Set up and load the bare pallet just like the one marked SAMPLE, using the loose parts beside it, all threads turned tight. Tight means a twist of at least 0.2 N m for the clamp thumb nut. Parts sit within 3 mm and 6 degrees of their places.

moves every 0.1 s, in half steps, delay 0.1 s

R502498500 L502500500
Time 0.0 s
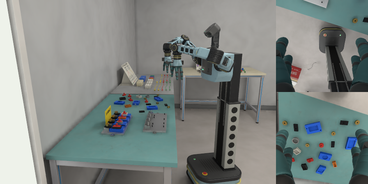C515 R567579755500600500514500401112t519434631i519566631m481566631r481434631e615513813 L572577657500600500486500599112t519566631i519434631m481434631r481566631e625534603

R502498502500502500500
R497496514500508502500
R492494533499518504500
R485492558499532506500e529508528
R482492584497546508500e544512539 L504498501
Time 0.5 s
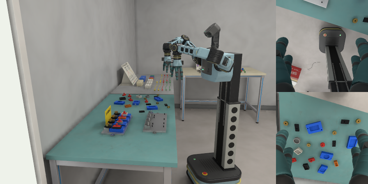C515 R565579758499600500508500400112t519434631i519566631m481566631r481434631e617514816 L572577657500600500486500599112t519566631i519434631m481434631r481566631e625534603

R480492606492560509500e556520549
R483498623490572510500e564534559
R490510632484582507500e569552566
R498526630481588503500e569570568
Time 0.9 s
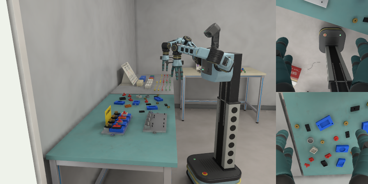C515 R562578774493600496475494403112t519434631i519566631m481566631r481434631e628519825 L572577657500600500486500599112t519566631i519434631m481434631r481566631e625534603

R505548615474590497500e561588564
R510570589471588491500e548604558
R513590553468582486500e530618548
R510604510467572480500e506628536
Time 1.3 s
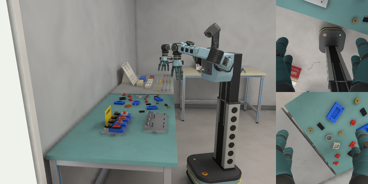C515 R562584791490599486437483424112t519434631i519566631m481566631r481434631e635530834 L572577657500600500486500599112t519566631i519434631m481434631r481566631e625535603

R505610464468560476500e478630522
R500608425473548473500e452630505
R495598393481534472500e427626489
R492588377493524474500e409602473
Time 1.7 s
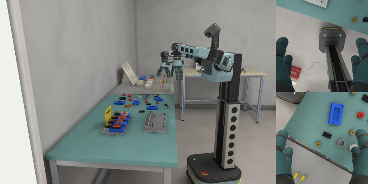C515 R562601789495595471412482455112t519434631i519566631m481566631r481434631e634550838 L572577657500600500486500599112t519566631i519434631m481434631r481566631e625534603

R491574374504514480500e401570461
R490562386515506486500e400540455
R491552407526502493500e405518452
R488544431531500498500e413500451
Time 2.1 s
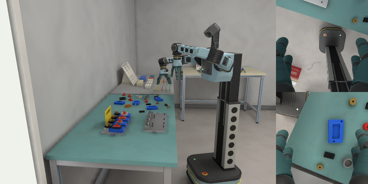C515 R561614770504595470406493466112t519434631i519566631m481566631r481434631e620564833 L572577657500600500486500599112t519566631i519434631m481434631r481566631e625534603

R485536450534500502500e422492451
R484528467533500506500e433480455
R483520481531500510500e444478459
R486512489527500509500e461482470
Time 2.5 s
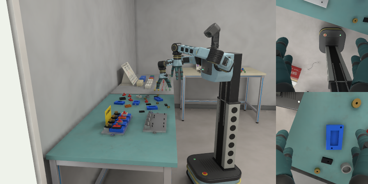C515 R558621761505599487406500465112t519434631i519566631m481566631r481434631e607564825 L572577657500600500486500599112t519566631i519434631m481434631r481566631e625534603

R491506494519500508500e473486479
R494502497511500506500e484492487
hold
hold
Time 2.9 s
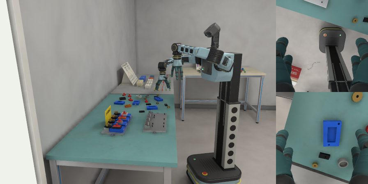C515 R556623760501600499406500465112t519434631i519566631m481566631r481434631e602561822 L572577657500600500486500599112t519566631i519434631m481434631r481566631e625534603

R502498500
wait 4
R504498499
hold
hold
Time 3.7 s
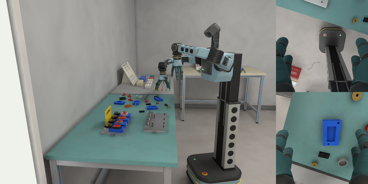C515 R556623760500600500406500465112t519434631i519566631m481566631r481434631e602561821 L572577657500600500486500599112t519566631i519434631m481434631r481566631e625534603

hold
R502498500t500504500i500496500m500495500r500505500 L506498489
R500498502t500512500i500488500m500488500r500512500 L513498476
R498498502t500512500 L523498451
R493498503t500511500i500489500m500489500r500511500 L534500427
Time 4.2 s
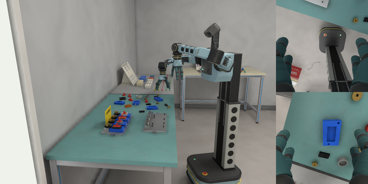C515 R556623760500600499406500465106t519439631i519562632m481561632r481439632e602561822 L572577656500600500486500599112t519566631i519434631m481434631r481566631e626535602

R491498502t500511500i500489500m500489500r500511500 L545502400
R489498502t500511500i500489500m500489500r500511500 L555510380
R489498504502500500500t500509500i500490500m500490500r500510500 L559530367
R489500506t500507500i500488500m500488500r500512500 L562554361
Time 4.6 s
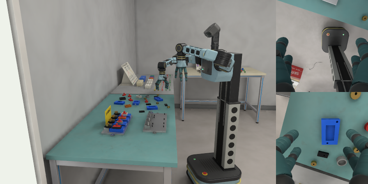C515 R554623761500600499406500465075t519456631i519546632m481546632r481454632e601561821 L580577639499600500486499599112t519566631i519434631m481434631r481566631e641541592

R487504506t500502500i500497500m500497500r500503500 L563582359
R487510506t500510499i500487499m500487499r500513499 L564602361
R487520506t500499500i500501500m500502500r500498500 L560610373
R486528508 L553608390
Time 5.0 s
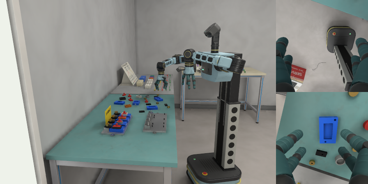C515 R552624761500600500406500465057t519463631i519536631m481536631r481464631e601562820 L589590617500600501486499599112t519566631i519434631m481434631r481566631e660552586

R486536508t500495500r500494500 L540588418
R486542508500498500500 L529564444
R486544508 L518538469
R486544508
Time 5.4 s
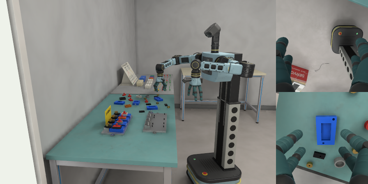C515 R549630762500600500406500465065t519459631i519540632m481541632r481459631e600564819 L595604604500600501486499599112t519566631i519434631m481434631r481566631e670556586

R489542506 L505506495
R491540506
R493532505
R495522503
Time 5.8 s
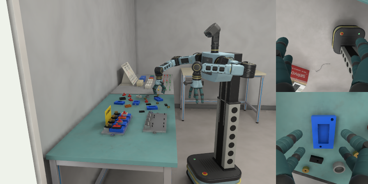C515 R547636763501600500407501464065t519459631i519540632m481541632r481459631e599566818 L596606603500600500486500599112t519566631i519434631m481434631r481566631e670556586

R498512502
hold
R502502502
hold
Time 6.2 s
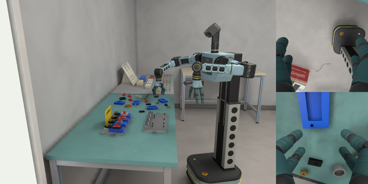C515 R546639763500600500407500465065t519459631i519540632m481541632r481459631e599567817 L596606603500600500486500599112t519566631i519434631m481434631r481566631e670556586

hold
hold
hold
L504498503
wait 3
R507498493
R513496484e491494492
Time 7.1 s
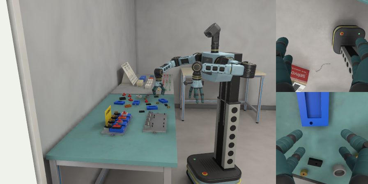C515 R547639763500600500406500465065t519459631i519540632m481541632r481459631e599567817 L596605603500600500486500599112t519566631i519434631m481434631r481566631e670556586

R525496464
R536496448
R545496435498498500500
R547498433
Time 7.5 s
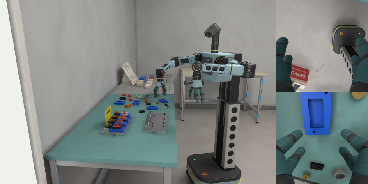C515 R551638756500600500407500464065t519459631i519540632m481541632r481459631e597566815 L596605603500600500486500599112t519566631i519434631m481434631r481566631e670556586

R541498443
R530498459
R518498477
hold
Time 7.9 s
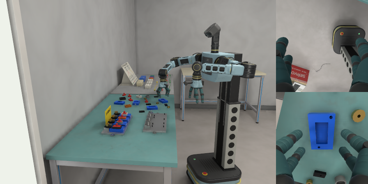C515 R557638748500600500407500464065t519459631i519540632m481541632r481459631e595568813 L596605603500600500486500599112t519566631i519434631m481434631r481566631e670556586

hold
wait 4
R500500502
hold
hold
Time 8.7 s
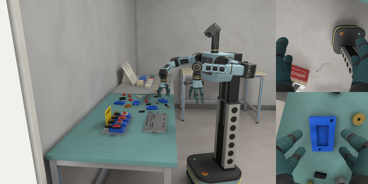C515 R557638748500600500407500464065t519459631i519540632m481541632r481459631e595568813 L596605603500600500486500599112t519566631i519434631m481434631r481566631e670556586

R502500502
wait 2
R501518506
R498538510500498502500
R498552512
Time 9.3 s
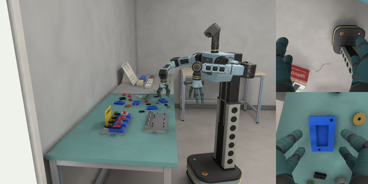C515 R556641748500600500407500464065t519459631i519540632m481541632r481459631e595569813 L596605603500600500486500599112t519566631i519434631m481434631r481566631e670556586

R498554512
R499544508
R501532504
R502518502
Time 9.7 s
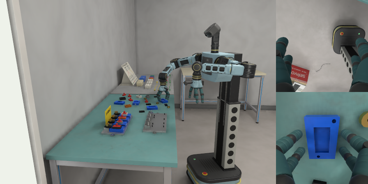C515 R556648750500600500407500463065t519459631i519540632m481541632r481459631e595571812 L596605603500600500486500599112t519566631i519434631m481434631r481566631e670556586

hold
hold
Rt500506500i500495500m500495500r500505500
Rt500511500i500490500m500489500r500511500
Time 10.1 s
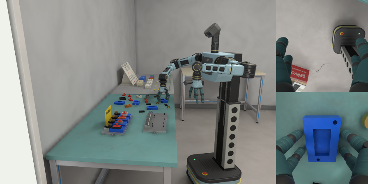C515 R556650750500600500407500463064t519460631i519540632m481541632r481459631e595572812 L596605603500600500486500599112t519566631i519434631m481434631r481566631e670556586

Rt500503500i500498500m500498500r500503500
Rt500507499i500489498m500489498r500512498
Rt500517496i500473493m500474494r500525494
Rt500527492i500459485m500460486r500539486
Rt500527492i500459484m500460485r500540485
